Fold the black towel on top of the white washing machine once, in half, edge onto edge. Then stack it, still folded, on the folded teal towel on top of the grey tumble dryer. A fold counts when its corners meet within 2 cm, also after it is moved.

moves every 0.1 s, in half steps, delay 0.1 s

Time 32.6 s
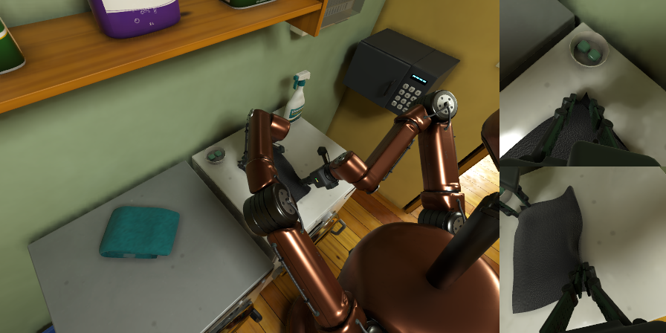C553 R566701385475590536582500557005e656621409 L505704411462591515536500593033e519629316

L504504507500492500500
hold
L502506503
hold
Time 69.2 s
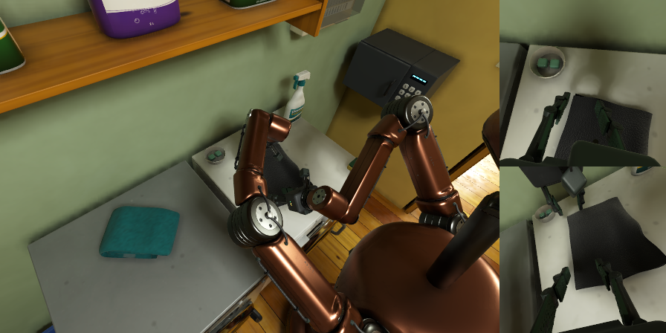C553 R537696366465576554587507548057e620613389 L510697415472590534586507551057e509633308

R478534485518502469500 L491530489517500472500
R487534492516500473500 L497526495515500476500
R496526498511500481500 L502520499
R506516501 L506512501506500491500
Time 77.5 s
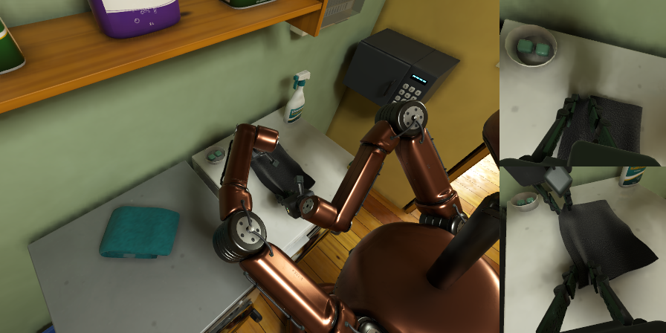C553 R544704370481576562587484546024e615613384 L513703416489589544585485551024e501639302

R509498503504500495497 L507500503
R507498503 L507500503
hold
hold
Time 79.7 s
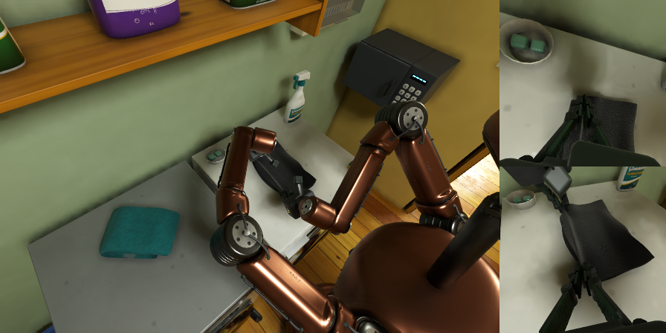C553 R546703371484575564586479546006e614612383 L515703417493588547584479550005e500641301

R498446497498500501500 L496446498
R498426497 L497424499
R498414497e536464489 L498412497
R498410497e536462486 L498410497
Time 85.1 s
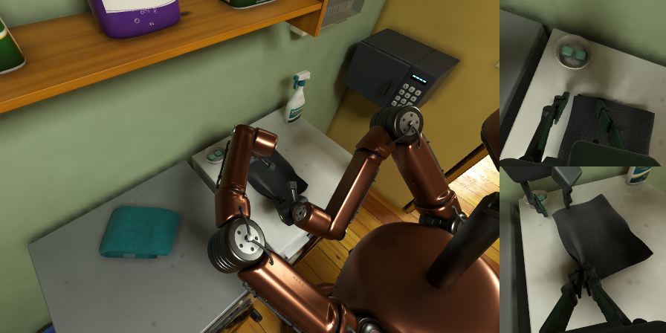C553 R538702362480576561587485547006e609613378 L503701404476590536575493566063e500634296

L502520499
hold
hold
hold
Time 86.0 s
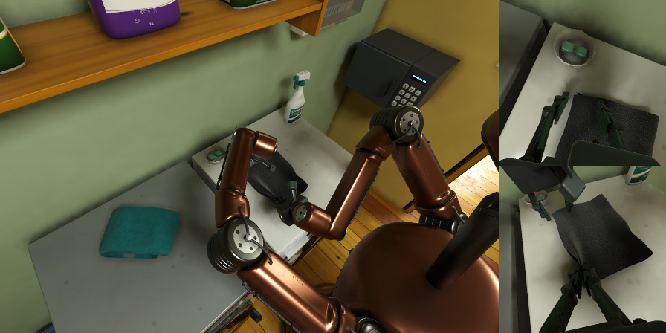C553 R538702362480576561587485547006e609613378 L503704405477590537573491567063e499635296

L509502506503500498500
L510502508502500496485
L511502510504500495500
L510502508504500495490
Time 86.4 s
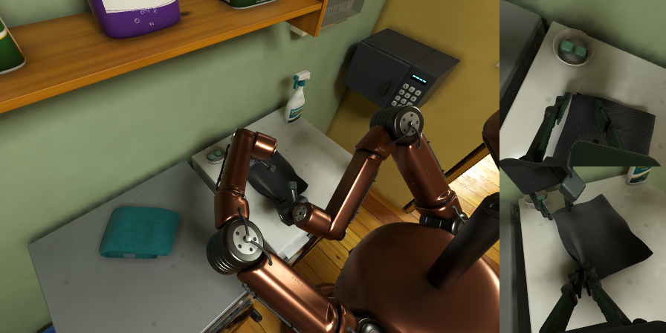C553 R538702362480576561587485547006e609613378 L504704405478589539573489567053e499635295

L509502506506500494490
L509502506506500494490
L509502506507500493490
L509500506507500493490
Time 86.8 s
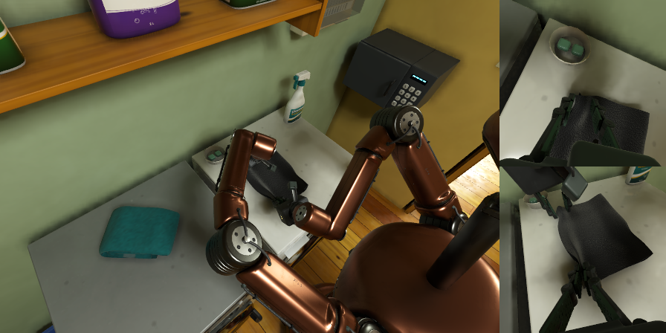C553 R538702362480576561587485547006e609613378 L505704406481589541573485567036e499635295

L506500506508500490500
L506500506510500489490
L506500506508500490490
L506500506507500493500
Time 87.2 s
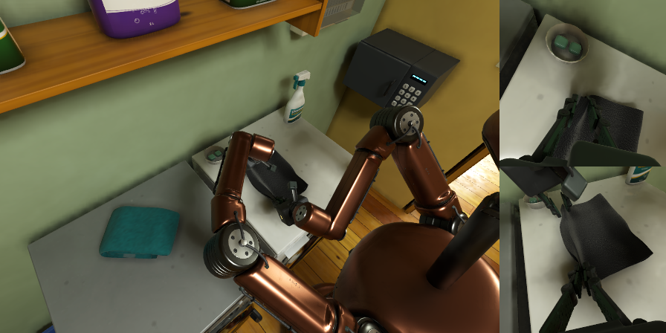C553 R538702362480576561587485547006e609613378 L506704407485588545572479566023e497637293

L505498504
hold
hold
L501500502502500499492
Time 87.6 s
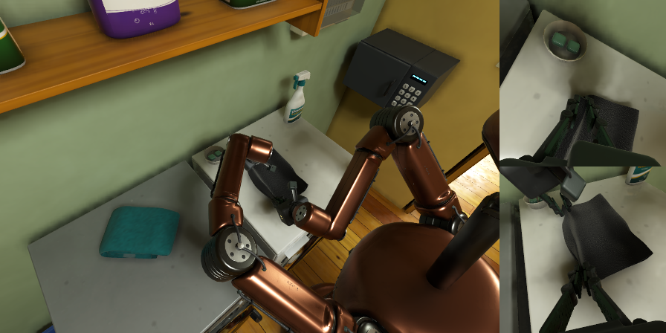C553 R537702362480576561587485547006e609612378 L507703408487587547571475566017e496638292

L501500502500500500492
L500500500500500500493
L500500500500500500495
hold
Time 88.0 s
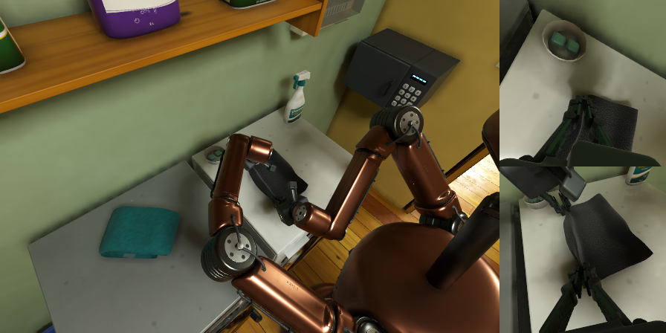C553 R537702362480576561587485547006e609612378 L507703408488587548571474566008e496638292

hold
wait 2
R500486500 L499486498
R498468501502500499500 L497468499500502500500
R497440502502498496500 L494438499
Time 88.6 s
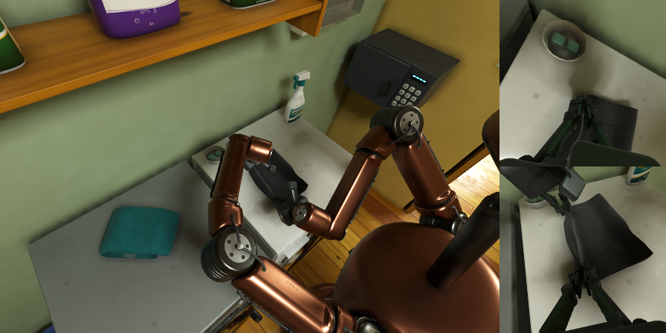C553 R537702362480576561587485547006e609612378 L507703408488587548571474566007e496638292

R497416502 L493412500498504501500
R497398502504498495500 L490392499498504501500
R494386502504496495500e535458480 L490382499499506503500e521458499
R495382503506496494500e532458476 L490378499
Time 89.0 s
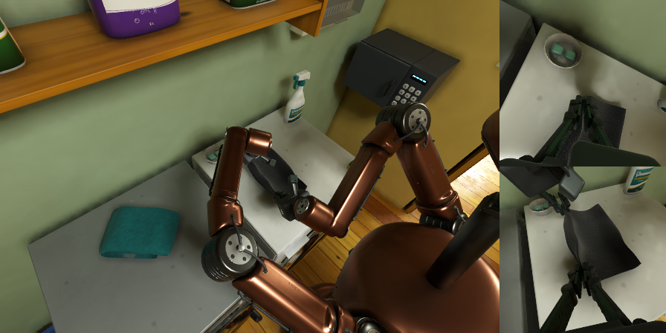C553 R537691363481576562586483548006e613609377 L506692408488587547572475565007e497635291

R494380502505496492500e531460475 L490376499499504503500
R495382503505496492500e528464477 L488378500499504503500
R494388502 L490386499498504501500
R495408503504498495500 L490404499498504501500
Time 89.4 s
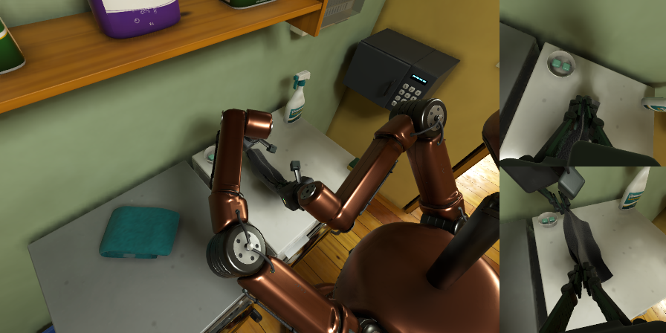C553 R536673363482576563585479549006e618603374 L504674408489587547574476563007e500628291

R498428501 L494426499
R500456500503498498500 L497452499
hold
hold
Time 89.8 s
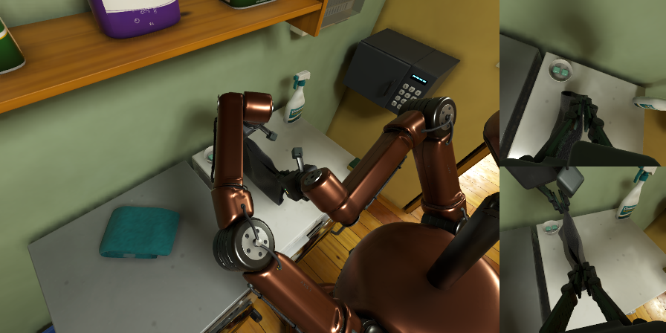C553 R535661364483575564584477550006e620599371 L503661408489588547575476562007e504625293

hold
R500498500 L500498500501502502500
hold
hold
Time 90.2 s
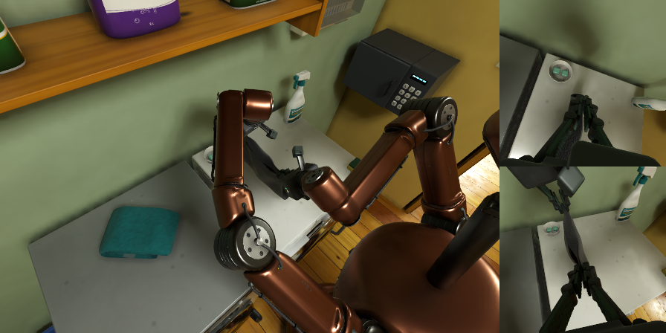C553 R535660364483575564583476550006e620599371 L502660408489588547575476562007e504624293

hold
hold
hold
hold
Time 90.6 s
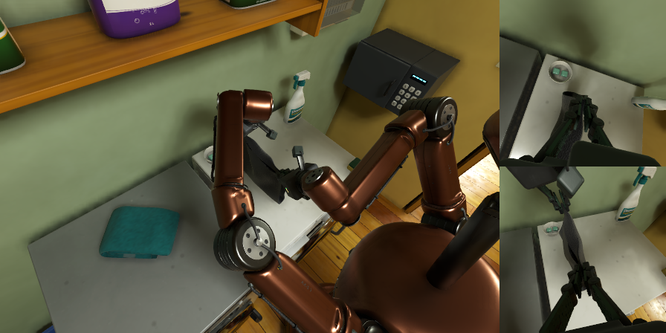C553 R535660364483575564583477550006e620599371 L502660408489587547576476561007e504624293

hold
hold
hold
hold
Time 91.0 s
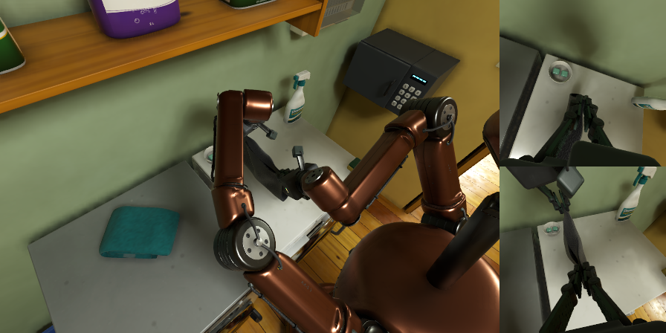C553 R535660364483575564583477550006e620599371 L502660408489587547575476561007e504624293

hold
hold
hold
hold
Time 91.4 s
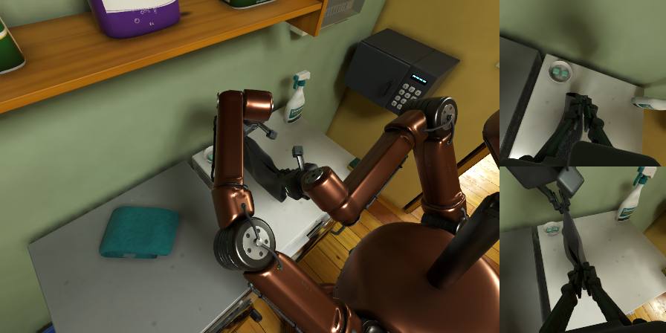C553 R535660364483575564583477550006e620599371 L502660408489587547575476561007e504624293

hold
hold
hold
hold
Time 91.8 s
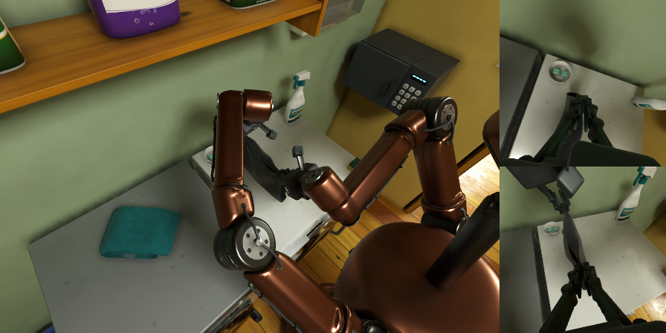C553 R535660364483575564583477550006e620599371 L502660408489587547575476561007e504624293

hold
hold
hold
hold
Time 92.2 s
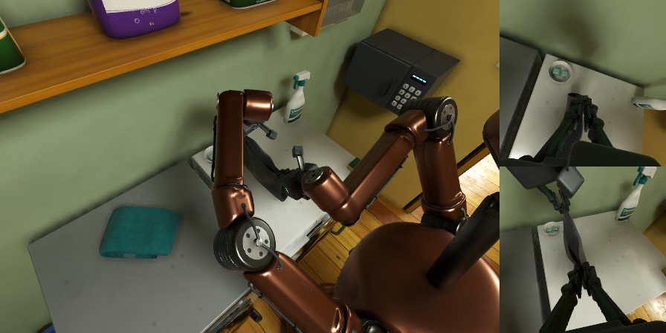C553 R535660364483575564583477550006e620599371 L502660408489587547575476561007e504624293

hold
hold
hold
hold
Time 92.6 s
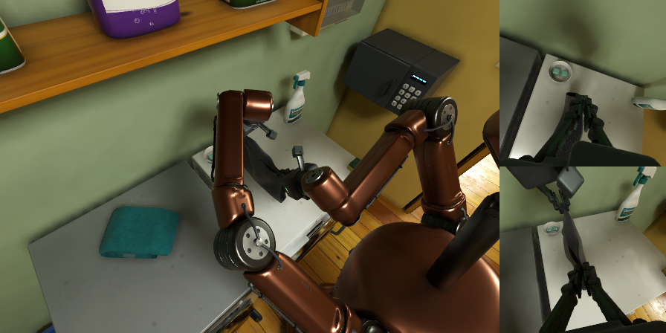C553 R535660364483575564583477550006e620599371 L502660408489587547575476561007e504624293

hold
hold
hold
hold
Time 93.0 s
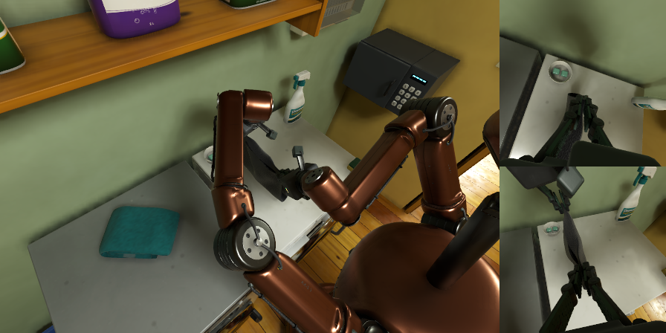C553 R535660364483575564583477550006e620599371 L502660408489587547575476561007e504624293

hold
hold
hold
hold
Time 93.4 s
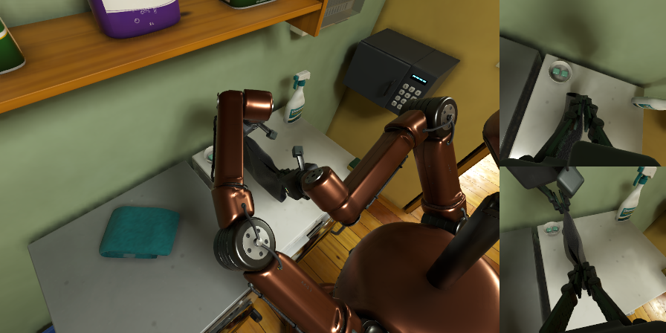C553 R535660364483575564583477550006e620599371 L502660408489587547575476561007e504624293

hold
hold
hold
hold
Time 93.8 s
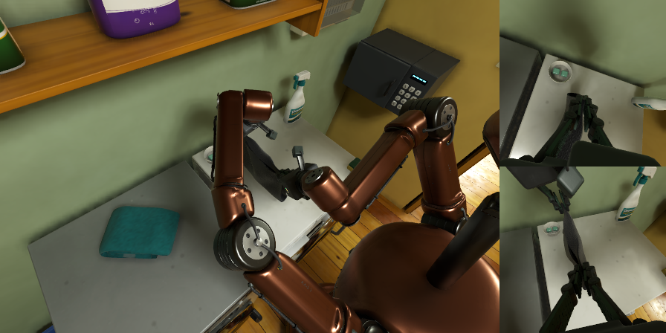C553 R535660364483575564583477550006e620599371 L502660408489587547575476561007e504624293

hold
hold
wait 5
R491498494500498500500 L489498490500498500500
R482496488500494500500 L474496481502494499500
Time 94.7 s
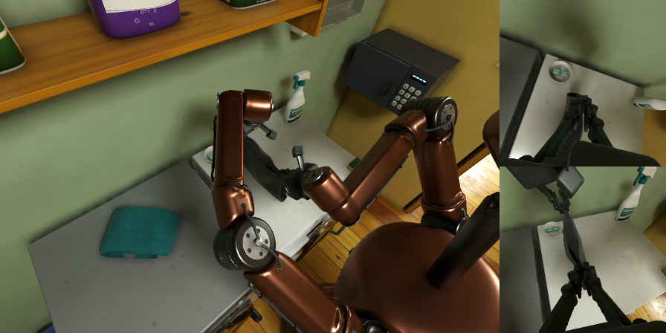C553 R535660364483575564583477550006e620599371 L502660408489587547575476561007e504624293

R463492476500488500500 L449492466503490498500
R448490467503482501500 L426490453505486497500
R432488461503476501500e468508473 L402488442506482498500
R417488461504472502500 L384488432506478498500
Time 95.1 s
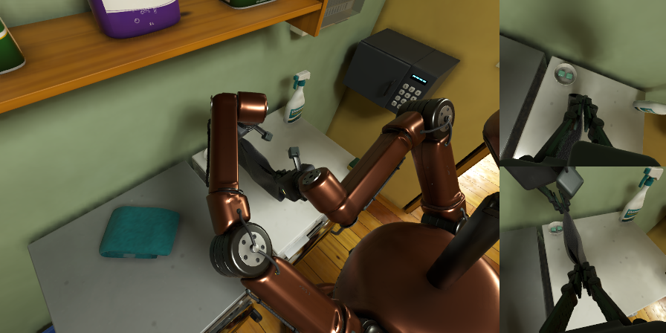C553 R531659361480575563581476553006e618600370 L496659404488587548573475564007e502625289

R408490469503468505500 L370490432506474498500
R402494478503464505500 L364492434508472497500
R398498490503462505500 L358496440509468499500e479508449
R395500500503458505500 L357498446509466499500
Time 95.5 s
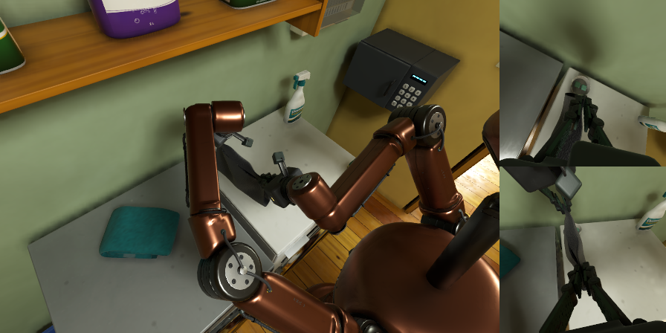C553 R518658356470573561573476565006e612602366 L478657394483585549564472571007e496627279

R393502505503458505500 L355500449510464501500
R392502511503456505500e474536522 L354502452509464499500
R390504515503456505500e473538520 L354506452509464499500
R389506513502456506500e473540520 L353506450509464499500
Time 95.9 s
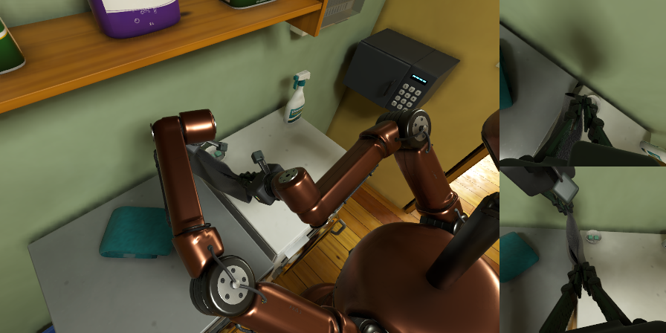C553 R501658356457572554558476578006e606608368 L456657387475583550550468580007e494629274

R388508511502456506500 L356508448508464502500
R388510508502458506500 L361508445508464502500
R389510506502460506500 L366510442507464503500
R391512502502460506500 L370510440507464503500
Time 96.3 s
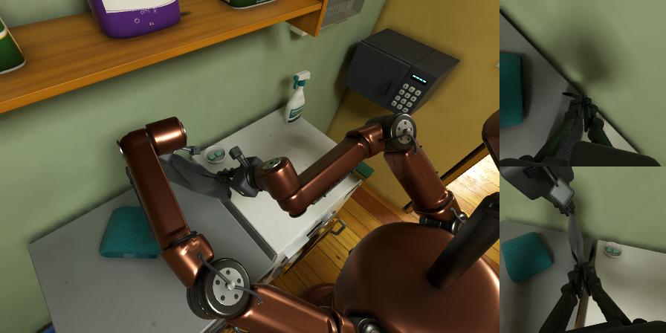C553 R484659358444571544540476589006e601615370 L433659379466581548535464587007e492632273

R390512500502462506500 L372514436504466502500
R392514499501462504500 L375516433504466502500
R390516496501462504500e444564472 L379516431504466502500
R394518491501464504500e442566462 L382516426504466502500
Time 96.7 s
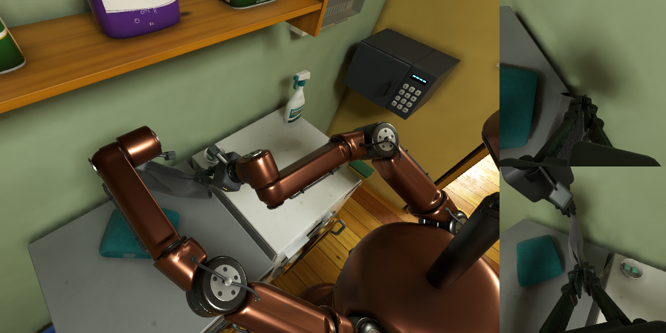C553 R467661359435569532522476595006e594624369 L413661370458580543519461590007e491635275

R405520479498468504500e444558448 L396518422498470501500
R424522464495474503500 L416522419493476500500
R448526446491482501500 L442526411486484500500
R469530427490488499500 L466528408480490499500
